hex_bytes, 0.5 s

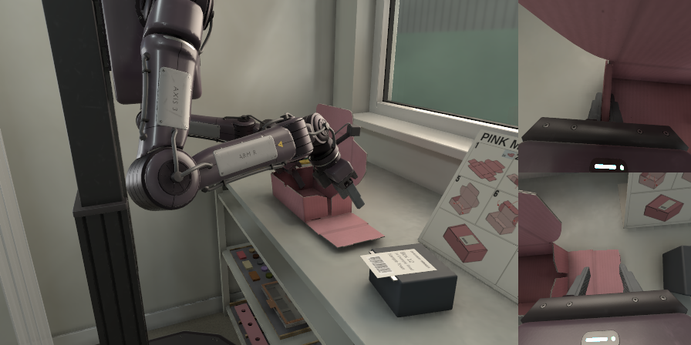R 209 362 849, 51 84 19, 34 0 -94, 54. L 121 448 1185, 48 87 14, 34 -3 -94, 9. Base. Camera 477, -1 32 95, 100 3 0

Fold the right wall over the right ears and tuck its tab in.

684B4DAA07F577F80C82F8077377F479E8097BCECF800800800
